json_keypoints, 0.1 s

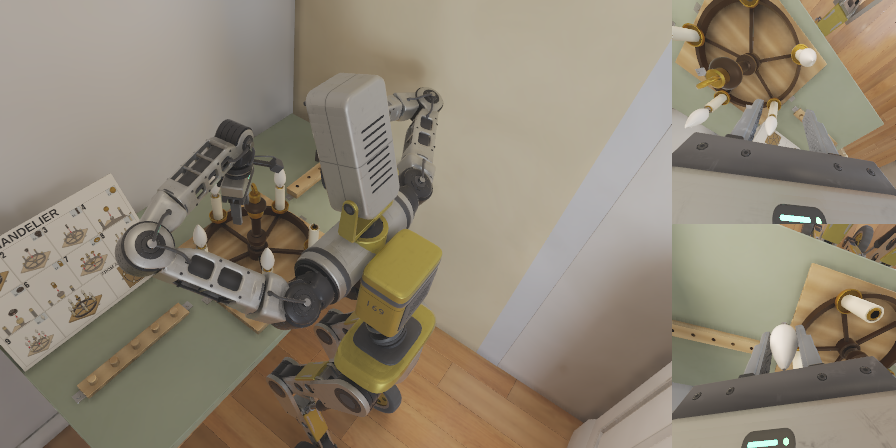R 296 -226 199, 1 -1 -100, -49 87 -1, 33. L 315 100 319, 0 0 -100, -53 85 0, 56. Base. Camera -285 627 1147, 36 -57 -74, -79 -61 8
{"right": {"points": [294.3, -224.7, 319.1, 308.8, -248.8, 199.5, 282.9, -202.6, 198.8]}, "left": {"points": [315.3, 99.7, 439.0, 295.0, 132.2, 319.1, 335.5, 67.4, 319.0]}, "base": [0.0, 0.0, 0.000]}

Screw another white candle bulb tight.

{"right": {"points": [277.3, -174.7, 333.5, 284.9, -181.8, 213.5, 270.1, -168.4, 213.4]}, "left": {"points": [331.5, 94.9, 440.2, 301.6, 119.1, 320.3, 361.0, 70.9, 320.2]}, "base": [0.1, 0.0, 0.000]}
